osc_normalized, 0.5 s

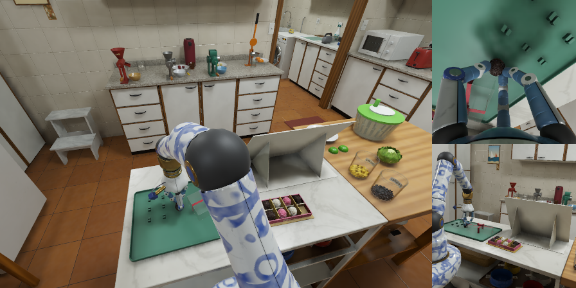R 501 161 35, 0 0 -100, 99 15 0, 14, tips 0 -34 146, 5 2 147, -6 1 147. Base. Camera 24 131 651, 77 -19 -61, -24 -97 0

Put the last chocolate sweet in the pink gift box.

[0.001, -0.004, 0.169, 0.000, -0.001, -0.014, 0.70, 0.000, 0.000, 0.000, 0.000, 0.000, 0.000, 0.000, 0.000, 0.000, 0.000, 0.000, 0.000]
